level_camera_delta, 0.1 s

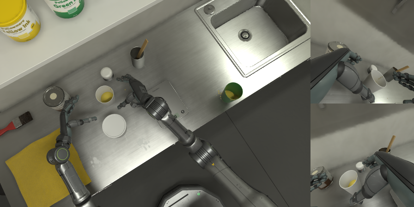R -168 1115 315, -74 67 -3, -3 1 100, 114, tips 18 -13 147, 25 124 148, 4 125 149, -15 125 145, -33 122 123. L -335 1130 243, 68 42 60, 67 0 -75, 114, tips 18 13 147, 25 -124 148, 5 -125 149, -15 -125 145, -33 -119 124. Camera 1267, 0 97 23, 100 0 0

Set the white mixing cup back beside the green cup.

R501500501t500499500i500500500m500500500r500500500l500502499 L501500502500500500499t500500500i500500500m500500500r500500500l499496498
